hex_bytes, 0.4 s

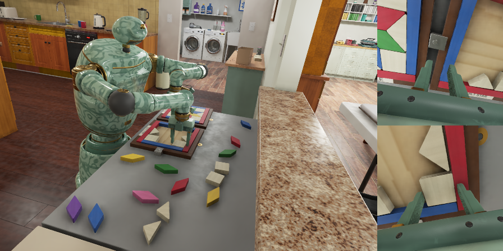R 6 555 983, 0 100 0, 97 0 -26, 63. L -38 507 1217, -1 100 -1, -26 -1 -97, 29. Base. Camera 592, 4 43 90, 100 -8 0

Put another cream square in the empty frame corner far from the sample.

7FA7F67C380480A8046E2800800800800800800BBF800800800
